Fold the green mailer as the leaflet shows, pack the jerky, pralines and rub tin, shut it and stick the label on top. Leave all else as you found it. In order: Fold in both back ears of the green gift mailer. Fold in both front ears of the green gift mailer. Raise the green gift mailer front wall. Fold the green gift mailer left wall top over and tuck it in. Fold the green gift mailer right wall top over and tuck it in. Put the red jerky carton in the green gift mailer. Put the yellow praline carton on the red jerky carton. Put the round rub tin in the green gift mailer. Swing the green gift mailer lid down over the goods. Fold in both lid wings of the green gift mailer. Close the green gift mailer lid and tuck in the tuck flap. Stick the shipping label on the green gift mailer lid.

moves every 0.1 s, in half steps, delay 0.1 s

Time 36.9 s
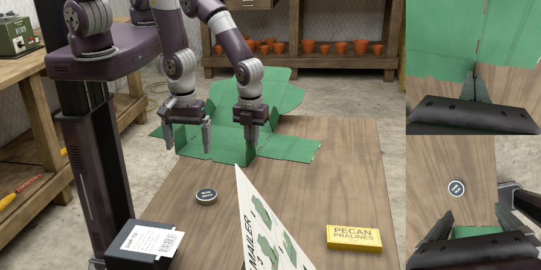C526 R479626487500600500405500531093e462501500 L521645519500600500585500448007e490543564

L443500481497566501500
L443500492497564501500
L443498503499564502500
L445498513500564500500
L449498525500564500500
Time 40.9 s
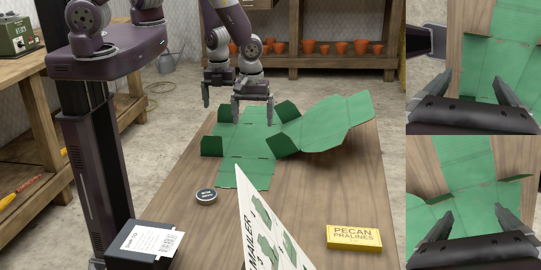C526 R525633532500600500405500531093e486516533 L503631566500600500595500470094e488507581

R504542510500496500500 L498536495484500485500
R510586519500492500500 L496570490468500472500
R512608524500492500500 L493586495465502469500e511582483
R513600522501494498500e513558510 L495578502474500474500e513586484
R507576516501496498500 L494560504484500485500
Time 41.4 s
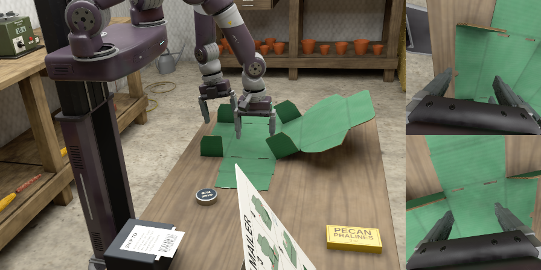C526 R527649536499600500404499526093e490530535 L502645565517597482594479472094e489518579

R501546507 L497538503
R499526502 L497518501
R496522500
Re494526500 L507498499e503502499
R496522500 L517498496498500499500
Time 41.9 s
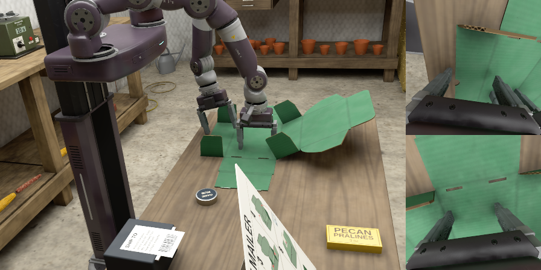C526 R528657537500600500403500525093e493539536 L502652565521595478592473473094e490528578

L514500497
L507498499
hold
hold
hold
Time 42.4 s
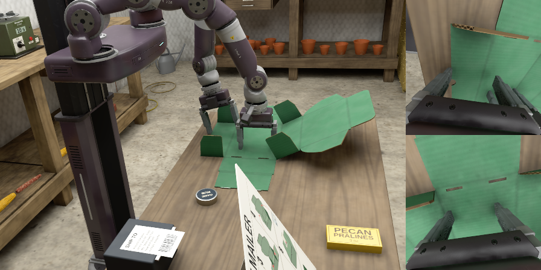C526 R528657537500600500403500525093e492540536 L504652565521595477592473473094e491528579

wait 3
L503502499
hold
L503502497
hold
hold
R496520500 L497508501510496508500
R496518500 L492514503517494516500
L492518503522494522500
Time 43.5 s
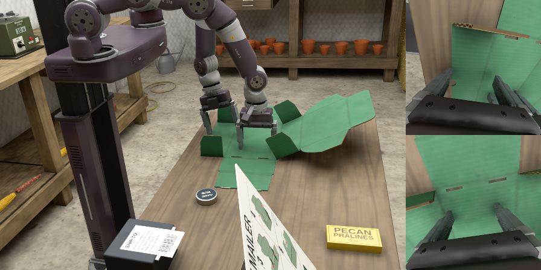C526 R528657537500600500403500525093e492540536 L503653565518597482594478473093e491528578

L500518500520494519500
L510510497511496511500
L513504494
L510502497
hold
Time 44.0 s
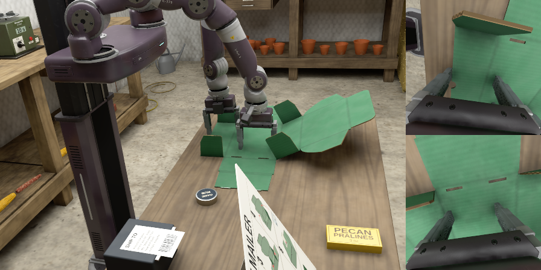C526 R528657537500600500403500525093e492540536 L504655565506600494596493475094e493530576

hold
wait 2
L508500497
L510500497
L510494497
L510488496499500497500
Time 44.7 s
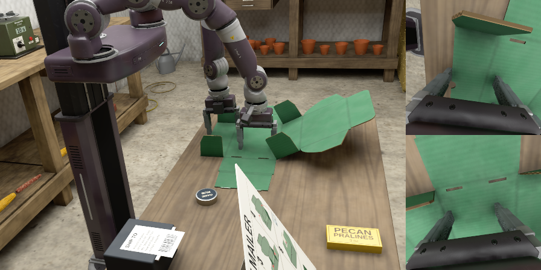C526 R528657537500600500403500525093e492540536 L504655565506600494596493475094e493530576

L510480496
L510474496
L516466493
L518464492
L519464495
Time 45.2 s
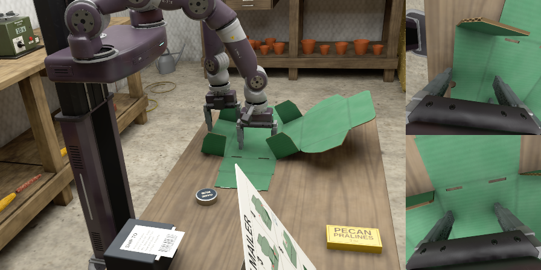C526 R528657537500600500403500525093e492540536 L505650565506600494596492475094e493525577

L519466497
L512478498
L504492500
hold
hold
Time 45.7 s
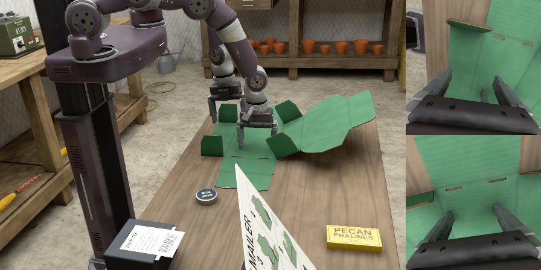C526 R528657537500600500403500525093e492540536 L509644564507600494596492475094e494519578

R496522500 L488504525504500501500
R496526500 L477508551508500507500
L483510575509500510500
L500512586509500510500
L513510585
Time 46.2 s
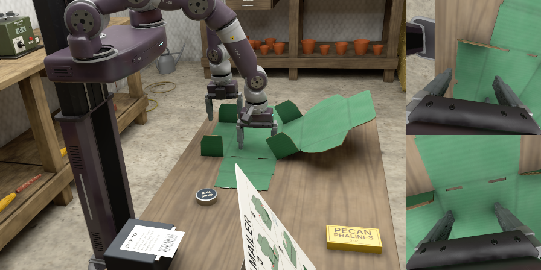C526 R528657537500600500403500525093e492540536 L506645573503600498597497474094e497519581

L521508571
L524506542
L522502515
L520490499
L520478493
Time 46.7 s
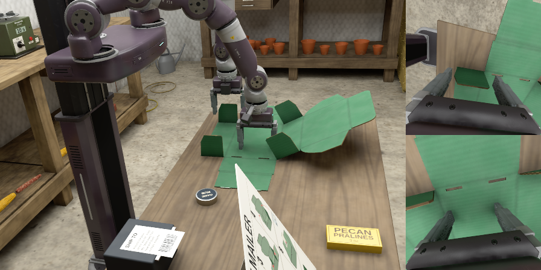C526 R528657537500600500403500525093e492540536 L510647588500600500597500474094e504520591

L525470493
L529470492
L537472489
L545474486
L549478485
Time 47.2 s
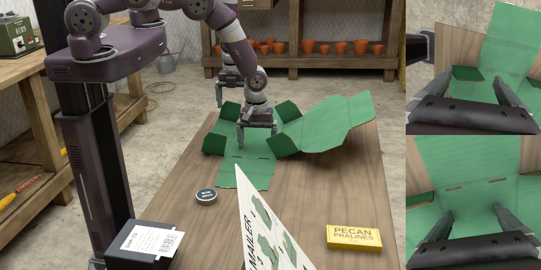C526 R528657537500600500403500525092e492540536 L515640587499600500597501474094e504515593

L552488484
L553496485
L546502486
L507514499
L461526510
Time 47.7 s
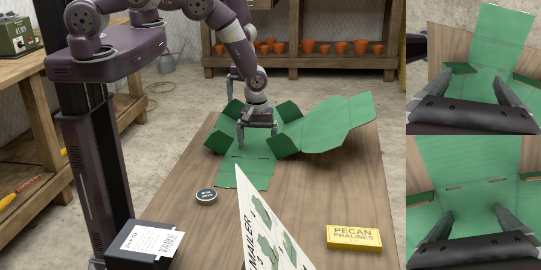C526 R528657537500600500403500526092e492540536 L525634584497600501597503474094e505513595

L440538515
L446542506
L454530481
L463518453497500497500
R494526500 L455518430489502489500
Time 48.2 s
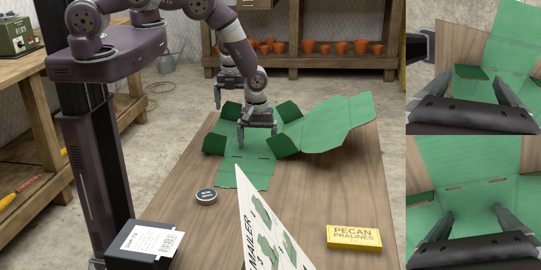C526 R528657537500600500403500526092e492540536 L512642585500600500597500475094e503516590

L445524422480502479500
L454526428475504477500
L476524443476504480500
L498524462481506484500
L510522480484506485500
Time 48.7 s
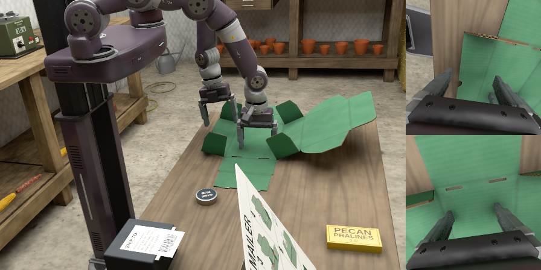C526 R528657537500600500403500526092e492540536 L502648567516598485595481474094e492522577

L511514494
hold
hold
hold
R494524500 L508504501499500497500
R494520500 L513506501499502497500
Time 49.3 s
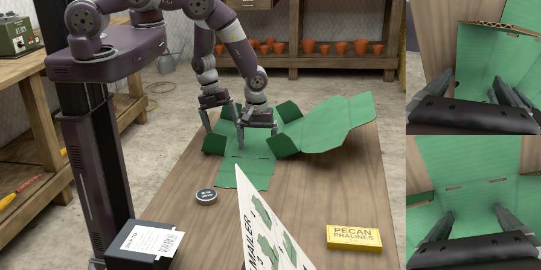C526 R528657537500600500403500526092e492540536 L503651565522595478592473473094e492527576

L513504499499502497500
L512496498
L510490497
L510482497
L512478496502500501500
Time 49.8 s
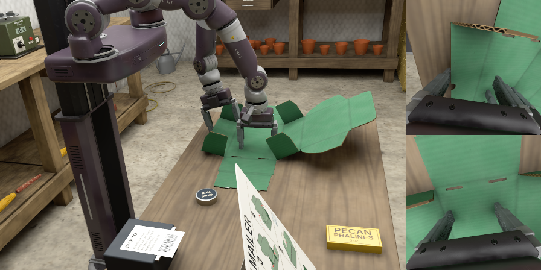C526 R528657537500600500403500526092e492540536 L505651565523595477592471472094e493527577

L517476496504498501500
L520476493508496507500
L525478493511496511500
L532482489516496515500
L536486486519496518500
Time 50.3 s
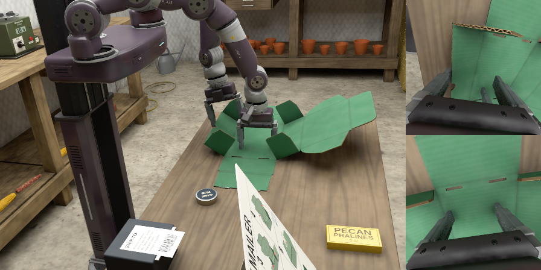C526 R528657537500600500403500526092e492540536 L508645564517597483594479473094e494520579

L538492485520498521500
R500500500500500500500 L495502502495500496500
R500500500
hold
L500496500499500497500
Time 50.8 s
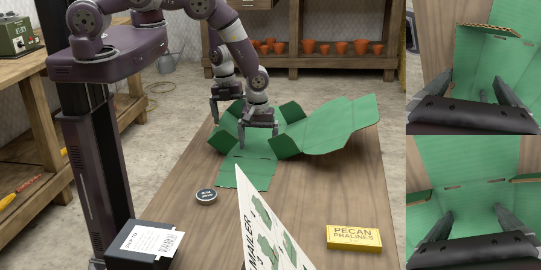C526 R529657537500600501403499526093e492540536 L511644564511599489595487472094e495519579

hold
R497502501
R497508501
R497514501
L504498500501502498500
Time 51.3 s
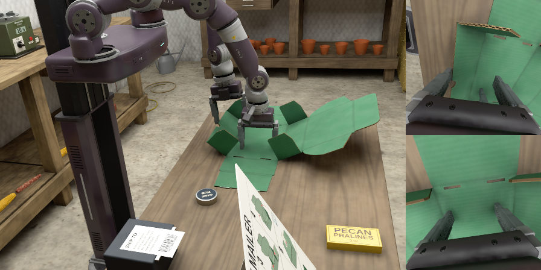C526 R529657537500600500403500526093e492540536 L511644564512599489595486472094e495519579

L512494498501504498500
L521490496504504501500
R496514500 L525488493507500505500
L524488488507500509500
L527490491510498508500
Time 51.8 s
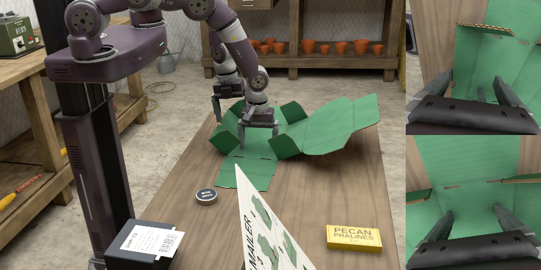C526 R529657537500600500403500526093e492540536 L513642563509599492595489470094e496517579

L530496495512498509500
L531500493510498508500
L530504490
L525504493
L517504496
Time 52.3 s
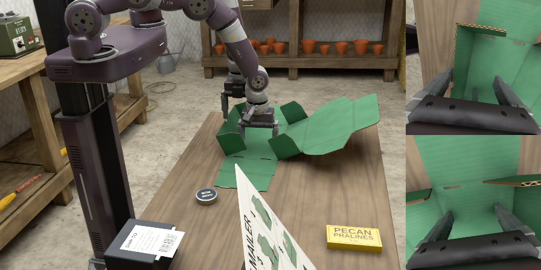C526 R529657537500600500403500526093e492540536 L519640562499600500595501470094e499519579

hold
Le510498487
L503500499501500498500
hold
hold
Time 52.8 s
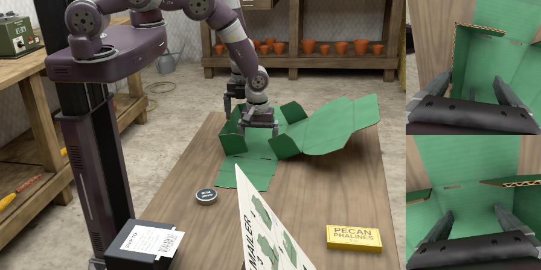C526 R529657537500600501403500526093e492540536 L521641561500600500595500470094e500520579

L496506500499500497460
L490512503499500497460
L483514504501500498460
L477510508500500500460
L475508507500500500462
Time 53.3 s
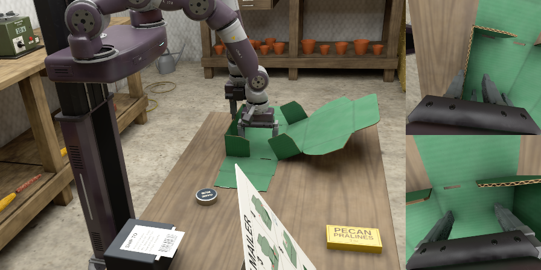C526 R529657537500600500403500526093e492540536 L519643562501600500595499470038e499521578

L483508506
L490508503
hold
hold
L495508502
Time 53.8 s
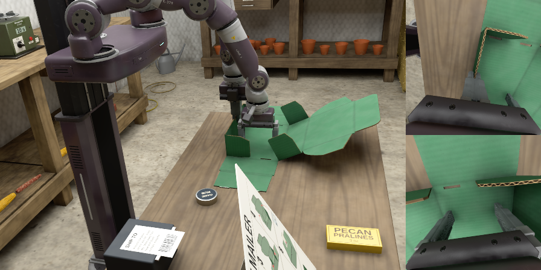C526 R529657537500600500403500526092e492540536 L515643563502600500595498469003e498520578

hold
hold
R496500500
R496480499
R501442486
R511408472500502500500
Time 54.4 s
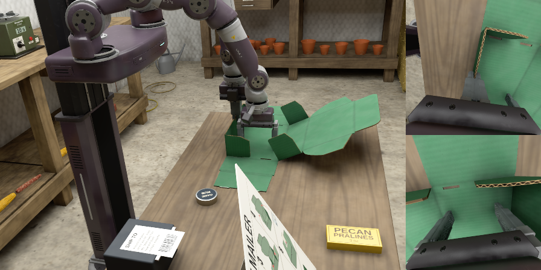C526 R529656537499600501403499526093e492539536 L515643563501600500595499469003e498520578

R528404457500504500500
R545414447
R557432434497504501500
R556452430
R536494441
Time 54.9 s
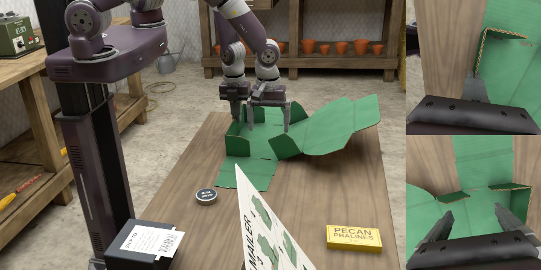C526 R538635525500600500404500528093e490526529 L515643563502600500595498469003e498520578

R516532459500502500500
R502548479
R498538495499502497500
R480518507
R464498514
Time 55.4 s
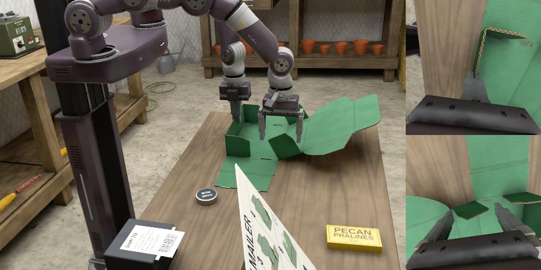C526 R543640516500600500404499530093e492535524 L515643563501600500595499469003e498520578

R455486516
R448488518
R444496521
R444502521
R445510519
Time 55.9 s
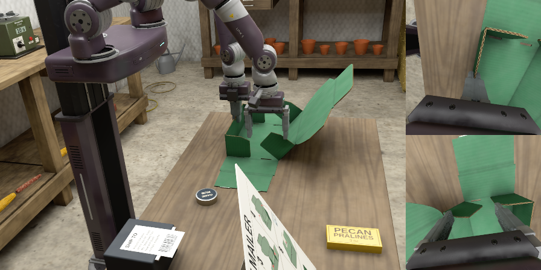C526 R533637519503600499405503530094e489525525 L515643563502600500595498469003e498520578

R450516517502500505496
R460518514
R473516509501500507483
R483516506
R495518502501498503488
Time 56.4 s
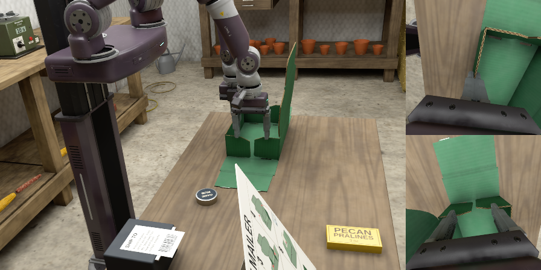C526 R523639522501600500405501530075e486521527 L515643563501600500595499470003e498520578

R495524502
R500524500500500500496
R500526500
hold
hold
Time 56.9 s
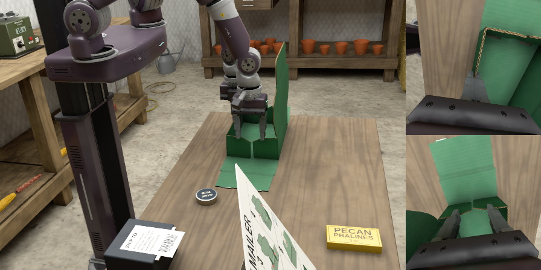C526 R522640523499600500404499530062e487522527 L515643563500600500596500471003e498520578

hold
hold
L503500499500500500500
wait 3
L503500499501500498533
R500522500 L500498500
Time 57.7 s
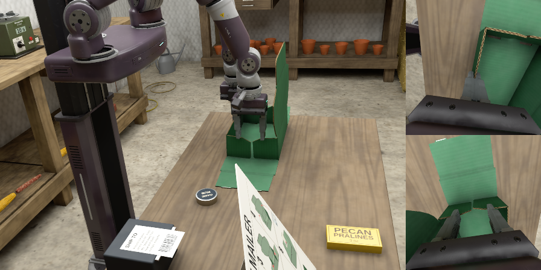C526 R522640523499600500404499530061e487522527 L515643563500600500596500471003e498520578

R500520500 L499492502501502498500
R500518500 L496478505
L500448511
L507422520
L524426536
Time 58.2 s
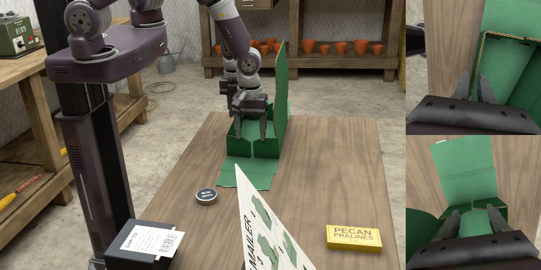C526 R522639523499600500404499530061e487522527 L515636564500600501596500470036e497516579

L539450554498496499464
L549474565500474500500
L553488573500448500500
L554496575500434500500
L552500575502434501500
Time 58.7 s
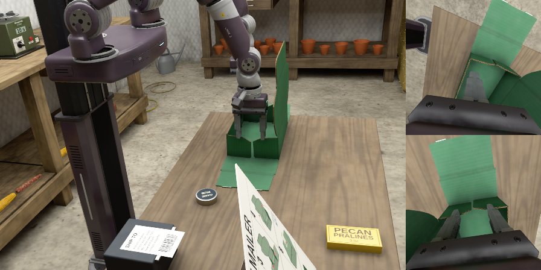C526 R522639523499600500404499530061e487522527 L526626580501600499600499494000e501506592

L552504575502432501500
L550510574503432499500
L550518574503432499500
L550524574502432501500
L548528573500432500500
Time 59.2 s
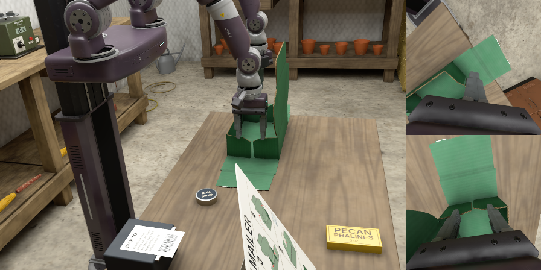C526 R522639523499600500404499530061e487522527 L539629599500600500585500552000e509509606

L547530571501434498500
L547530571503434499500
L547532571503434499500
L543544565503444499500
L535556553501460498500
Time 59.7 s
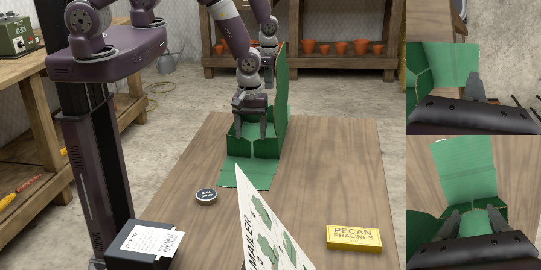C526 R522639523499600500404499530061e487522527 L551637618500600500542500591000e516518619

L520562530501478498500
L508560512
L502548501
L500536500
L501528498
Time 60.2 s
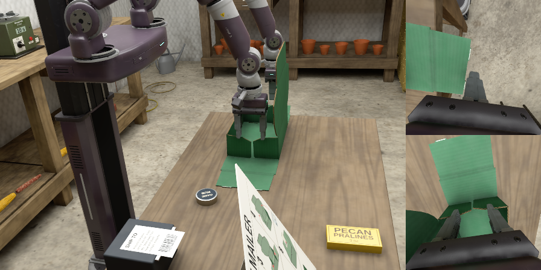C526 R522639523499600500404499530061e487522527 L555652624500600500530500596000e521533625

L499526497
L499530497
L499530497
L498520499
hold
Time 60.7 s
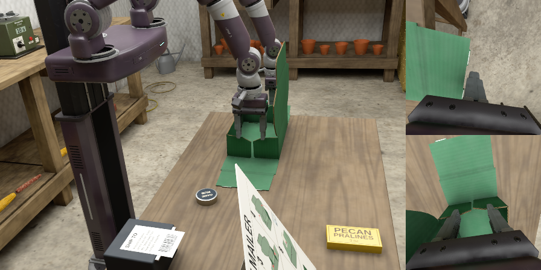C526 R522639523499600500404499530061e487522527 L554660624500600500530500596000e521541625

L501500498
hold
L500498496
L497498490
L496498483499500502500
L496498479
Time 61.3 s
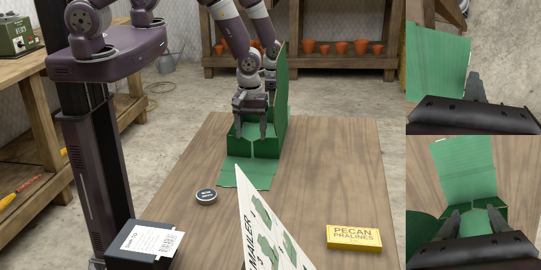C526 R522639523499600500405499530061e487522527 L554660623500600500530500596000e521542624

L495500481
L496500488
hold
hold
L496492494495502502500
